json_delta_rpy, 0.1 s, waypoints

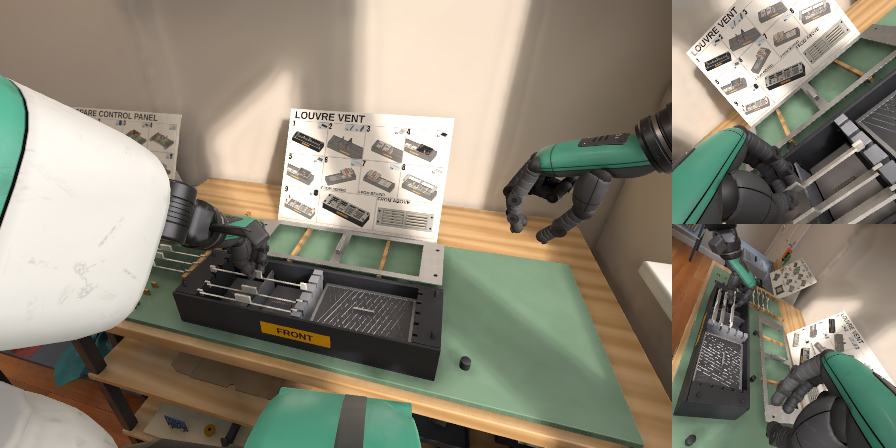R 426 -403 262, 11 15 -98, 54 82 19, 15, tips 15 32 124, 23 61 125, 6 62 125, -10 41 66, -21 39 60. L 479 -4 112, 11 -1 -99, -98 18 -11, 0, tips 15 -40 124, 23 -55 125, 6 -54 126, -10 -43 56, -22 -42 51. Base. Camera 24 -216 499, 84 12 -52, 14 -99 -1

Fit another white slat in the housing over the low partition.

{"right": {"position": {"x": 1.0, "y": 1.0, "z": -0.5}, "rotation": {"roll": 0.3, "pitch": 0.3, "yaw": -0.3}, "grip": 0.16, "thumb": {"thumb_x": 0.0, "thumb_y": -0.3, "thumb_z": -0.2}, "middle": {"middle_x": 0.0, "middle_y": 0.1, "middle_z": 0.0}, "ring": {"ring_x": -0.1, "ring_y": 0.2, "ring_z": -1.0}, "little": {"little_x": -0.6, "little_y": 0.1, "little_z": -0.5}}, "left": {"position": {"x": -0.7, "y": -0.6, "z": -4.6}, "rotation": {"roll": 0.0, "pitch": 0.0, "yaw": 0.4}, "thumb": {"thumb_x": 0.6, "thumb_y": -15.1, "thumb_z": -5.4}, "index": {"index_x": -1.3, "index_y": 6.4, "index_z": -2.0}, "middle": {"middle_x": -0.5, "middle_y": 6.6, "middle_z": -3.3}, "ring": {"ring_x": -0.3, "ring_y": 0.5, "ring_z": 0.4}, "little": {"little_x": 0.5, "little_y": 0.5, "little_z": 0.9}}, "base": {"forward": -0.1, "left": 0.4, "turn_left": 0.0}}
